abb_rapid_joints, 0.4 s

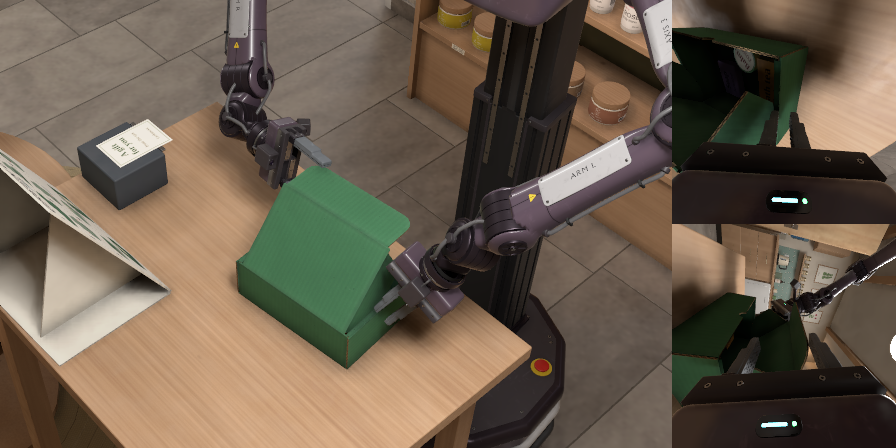R joints 24 52 -83 79 12 60 114, 376 -98 155, 18 98 5, -28 0 96, 70. L joints 72 46 -122 94 -14 -5 132, 468 127 87, 27 -47 -84, 2 88 -48, 15. Torso joints 921. Base. Camera 1365 726 1385, -55 -43 -72, -64 76 3
T_ROB_R: MoveAbsJ [23.8,51.5,-82.7,79.0,11.6,59.6,113.5], vmax, fine, tool0;
T_ROB_R: g_MoveTo 70.2;
T_ROB_L: MoveAbsJ [71.9,46.1,-121.9,93.6,-14.2,-4.7,132.4], vmax, fine, tool0;
T_ROB_L: g_MoveTo 15.5;
Set_torso [921.0];
Set_base [0.0,0.0,0.0];

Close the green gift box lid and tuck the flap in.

T_ROB_R: MoveAbsJ [36.1,62.3,-92.2,89.2,2.6,54.5,102.9], vmax, fine, tool0;
T_ROB_L: MoveAbsJ [70.8,44.4,-122.5,91.8,-14.9,-5.7,132.5], vmax, fine, tool0;
T_ROB_L: g_MoveTo 13.8;
Set_torso [920.0];
Set_base [0.0,-0.1,0.0];
